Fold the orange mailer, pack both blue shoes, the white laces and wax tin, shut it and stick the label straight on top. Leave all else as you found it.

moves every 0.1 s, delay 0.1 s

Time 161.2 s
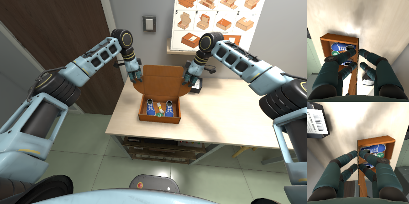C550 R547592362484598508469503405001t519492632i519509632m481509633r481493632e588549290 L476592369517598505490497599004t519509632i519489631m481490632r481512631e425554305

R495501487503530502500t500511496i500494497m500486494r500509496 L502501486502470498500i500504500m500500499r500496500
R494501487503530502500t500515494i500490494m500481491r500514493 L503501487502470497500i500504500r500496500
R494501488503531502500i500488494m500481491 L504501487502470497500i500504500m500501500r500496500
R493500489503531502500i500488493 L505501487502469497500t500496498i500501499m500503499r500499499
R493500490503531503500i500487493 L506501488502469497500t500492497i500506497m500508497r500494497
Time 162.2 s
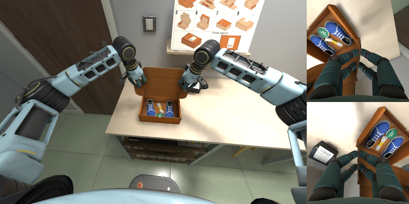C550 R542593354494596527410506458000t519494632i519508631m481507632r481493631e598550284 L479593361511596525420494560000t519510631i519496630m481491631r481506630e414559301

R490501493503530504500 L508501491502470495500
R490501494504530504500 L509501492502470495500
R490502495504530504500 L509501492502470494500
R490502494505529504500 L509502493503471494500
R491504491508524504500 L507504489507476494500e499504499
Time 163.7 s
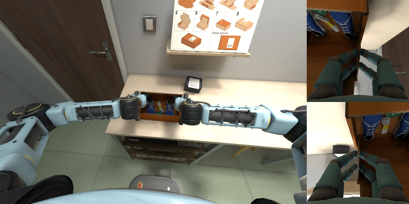C550 R536607341510558581401496515000t519495631i519508631m481507632r481493631e604561279 L482607346507558581400504506000t519510631i519496630m481492630r481506630e403572292

R498532495529499497500m500484492r500516492 L501533495529500497500
R498524496522499498500 L501525496522501498500
R498514497
R499506498
hold
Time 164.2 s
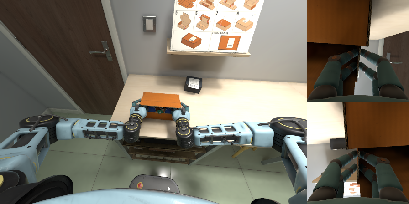C550 R536616339510531595401495513000t519495631i519508631m481507632r481493631e601573277 L482616345509531595400505508000t519510631i519495630m481492630r481507630e403582286

L501501499
hold
Rt500508496i500490495m500488494r500512494 L501500499t500493498i500509495m500508496r500491496
R499499499t500503499i500496499m500496498r500504498 Lt500498500i500503499m500503499r500497499
R499499498t500499500i500501500m500501500r500499500 L501499498t500501500i500499500m500499500r500501500
Rt500497500i500503500m500503500r500497500 Lt500503499i500497500m500497500r500503500
R499499498t500495500i500505500m500505500r500496500 L500499497t500504499i500495500m500495500r500504500
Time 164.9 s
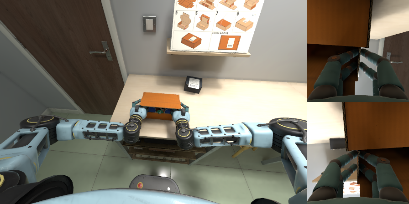C550 R536616339510531595401494512001t519493632i519510631m481508632r481491632e601573277 L482616345510530595400505508001t519512632i519494630m481491631r481509631e403583286

R500499498t500483499i500516500m500516499r500484499 Lt500513499i500484500m500487500r500514499
R499498496499501499500t500480498m500516499r500483499e499497503 L499499495499500501500t500513500i500485501r500516500
R499494488494502497500i500510500r500488499e498494504 L498495489495499504500t500507500m500491500r500510500e501495504
R497490480489503495500t500496500r500496500 L497491480490497507500t500500501r500503500e503494506
R497487473484504493500t500502500m500502500 L497487473487497510500t500498500e505493508
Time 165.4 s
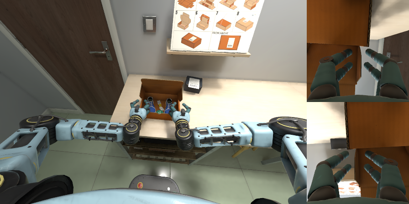C550 R536616337511533594401496513037t519471630i519525631m481524631r481475631e601572277 L482616343509533594400503508029t519525631i519479631m481479631r481523631e403582286

R496486469482504492500 L497486469484497512500r500499500e507494509
R496485468481503491500t500502500 L497485468483497512500i500499500e510495510
R495486468481502490500 L494486470482497513500
R489485473482495484500 L479489480479494514500
R483485478482487477500 L461493492476491515500
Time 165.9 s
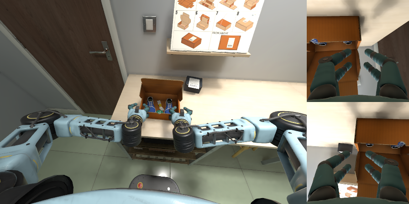C550 R534611325519553583402511516034t519475631i519525631m481525631r481475631e599569280 L480611331498553585401490504029t519523631i519478631m481478631r481523631e405580289

R477485482483480472500 L447495505472489513500
R474485485483477470500 L442497515470489511500
R473484486484475470500 L442499525468490506500
R473483487484474470500e471466521 L448500534468492501500
R473482487487471471500e469451519 L462503544472498493500e484482493
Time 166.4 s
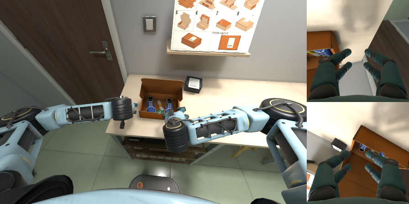C550 R525605319520563575413546484034t519475631i519525631m481525631r481475631e591563288 L460611335479579558403475499029t519523631i519477631m481478631r481523631e398573288

R472480488490470471500e465438516 L478506552478504485500
R472478489493469472500e466435510 L492509558484509479500
R471476491494469472500 L501512561488512475500
R471475492495468472500 L506513562490513474500
R470475494497469472500 L508513559492513475500
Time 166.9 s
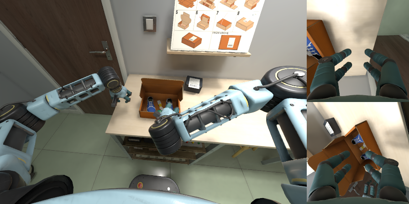C550 R514597315515565574450570448034t519475631i519525631m481525631r481475631e578542294 L454614355501594533401497510029t519523631i519477631m481477631r481522631e395569287

R466476497502472475500 L507510543495509481500
R460477502507477478500 L505506525
R451480509516485484500e442476498
R446483515522492490500e430476493
R458489513519497495500
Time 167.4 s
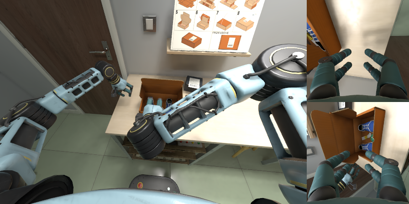C550 R498588316509556582492583445034t519475631i519525631m481525631r481475631e563531293 L456617368523594526404518519029t519523631i519477631m481477631r481522631e401571290

R475494508
R491497503
hold
hold
hold
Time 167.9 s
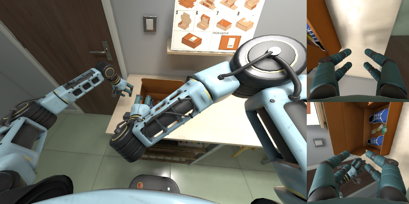C550 R490586319510544589495590456034t519475631i519525631m481525631r481475631e549527292 L456618368523594526404518520029t519523631i519477631m481477631r481522631e401571290

hold
R500500499501500500500
hold
L501499500
hold
